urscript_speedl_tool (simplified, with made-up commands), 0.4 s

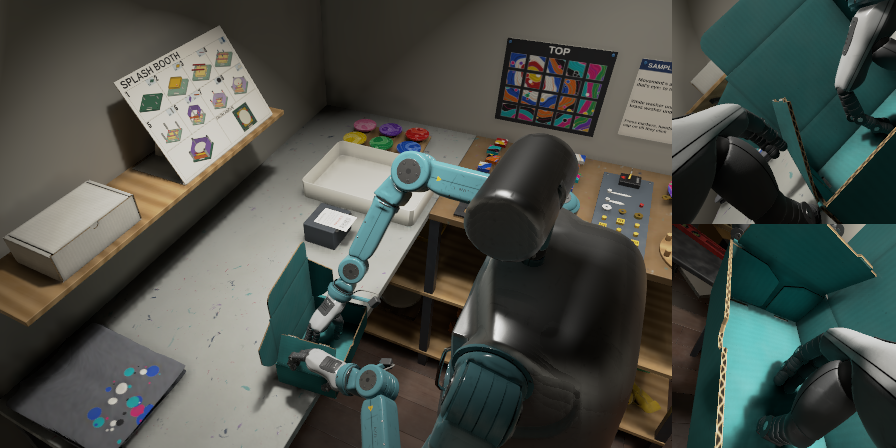R -75 1113 863, 1 100 0, -83 1 -55, 36, tips 14 18 124, 21 69 124, 4 69 124. L -107 1045 716, -40 88 25, 74 47 -48, 68, tips 17 -5 124, 18 -88 125, 4 -88 125. Base. Camera 1129, -3 64 77, 100 5 0

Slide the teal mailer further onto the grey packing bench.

right: speedl(in_tool([0.000, 0.000, 0.000, 0.00, 0.00, 0.00]), a=5)
right: rq_move(199)
right: set_thumb([0.000, 0.000, 0.000])
right: set_index([0.000, 0.000, 0.000])
right: set_middle([0.000, 0.000, 0.000])
left: speedl(in_tool([0.030, 0.014, 0.037, -0.52, 0.29, 0.74]), a=5)
left: rq_move(75)
left: set_thumb([-0.003, -0.001, 0.000])
left: set_index([0.003, -0.001, 0.002])
left: set_middle([0.000, 0.000, 0.000])
set_base([0.000, 0.000, 0.000])
